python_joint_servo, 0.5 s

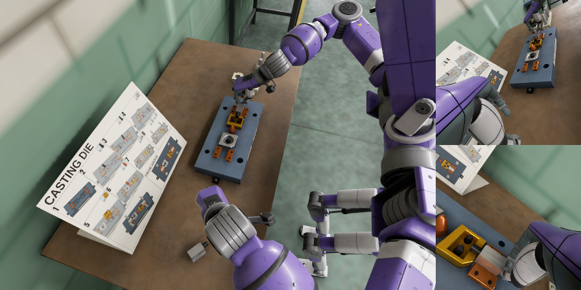R joints 139 56 -112 116 60 -63 69, 548 -195 67, 0 -1 -100, 100 2 0, 0, tips 15 42 123, 17 53 125, 7 43 68, -10 40 60. L joints 126 76 -79 107 107 -68 -19, 492 281 153, 0 0 -100, -65 76 0, 21, tips 15 -22 124, 15 -72 125, 6 -44 74, -10 -40 66. Torso joints 353. Base. Camera 409 494 792, 19 -54 -82, -95 -31 -2
right.servo_j([2.427, 0.972, -1.953, 2.033, 1.053, -1.092, 1.206])
right.gripper.move(0.000)
right.move_thumb(0.015, 0.042, 0.123)
right.move_index(0.017, 0.053, 0.125)
right.move_middle(0.007, 0.043, 0.068)
right.move_ring(-0.010, 0.040, 0.060)
left.servo_j([2.191, 1.331, -1.381, 1.861, 1.864, -1.195, -0.340])
left.gripper.move(0.021)
left.move_thumb(0.015, -0.022, 0.124)
left.move_index(0.015, -0.072, 0.125)
left.move_middle(0.006, -0.044, 0.074)
left.move_ring(-0.010, -0.040, 0.066)
torso.move(0.353)
base.move(0.000, 0.000, 0.000)

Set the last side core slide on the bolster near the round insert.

right.servo_j([2.429, 0.976, -1.950, 2.032, 1.059, -1.094, 1.197])
right.gripper.move(0.004)
right.move_thumb(0.015, 0.032, 0.124)
right.move_index(0.015, 0.061, 0.125)
right.move_middle(0.006, 0.042, 0.072)
right.move_ring(-0.010, 0.040, 0.066)
